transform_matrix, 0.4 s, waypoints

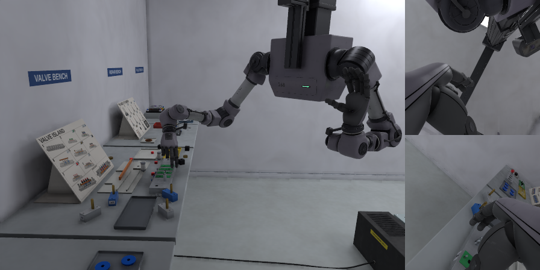R 468 -350 100, -1 3 -100, 49 87 2, 83, tips 15 -2 124, 25 96 126, 5 96 125, -11 40 66, -27 38 60. L 244 277 483, 76 -17 62, 61 -13 -78, 96, tips 15 12 123, 26 -105 124, 5 -106 125, -16 -106 122, -40 -102 103. Base. Camera 1133 746 545, -59 -77 -24, -80 60 1
right matrix: -0.872 0.489 -0.013 0.468 0.489 0.872 0.026 -0.350 0.025 0.016 -1.000 0.100; gripper: 0.083; thumb: 0.015 -0.002 0.124; index: 0.025 0.096 0.126; middle: 0.005 0.096 0.125; ring: -0.011 0.040 0.066; little: -0.027 0.038 0.060
left matrix: -0.218 0.608 0.763 0.244 -0.976 -0.134 -0.172 0.277 -0.002 -0.782 0.623 0.483; gripper: 0.096; thumb: 0.015 0.012 0.123; index: 0.026 -0.105 0.124; middle: 0.005 -0.106 0.125; ring: -0.016 -0.106 0.122; little: -0.040 -0.102 0.103
base: 0.000 0.000 0.000

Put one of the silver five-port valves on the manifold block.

right matrix: -0.991 0.133 -0.010 0.536 0.133 0.991 0.008 -0.217 0.011 0.007 -1.000 0.107; index: 0.025 0.096 0.125; ring: -0.012 0.040 0.066; little: -0.027 0.037 0.060
left matrix: -0.220 0.607 0.763 0.244 -0.976 -0.134 -0.174 0.277 -0.003 -0.783 0.622 0.483
